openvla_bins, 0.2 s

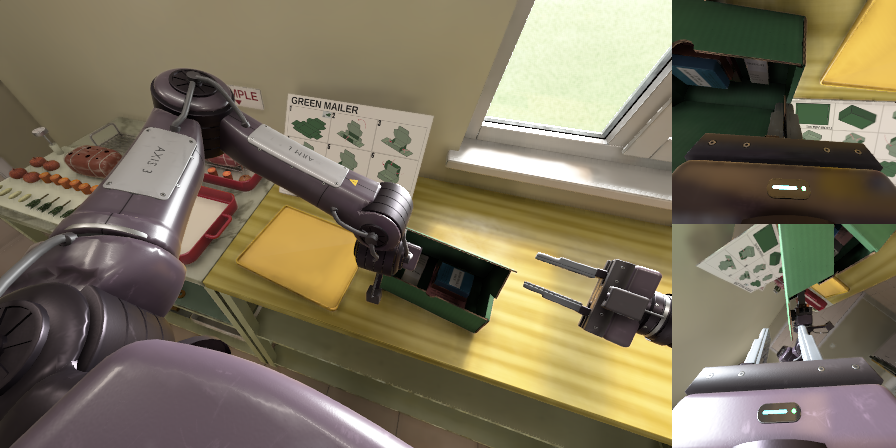R 332 80 445, -77 -33 55, -37 93 5, 40. L 139 52 623, 34 5 94, -88 -34 33, 2. Base. Head 30 49. Camera 1475, 0 -66 -75

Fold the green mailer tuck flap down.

114 127 136 133 130 126 93 128 128 128 128 128 128 0 128 128 128 128 128
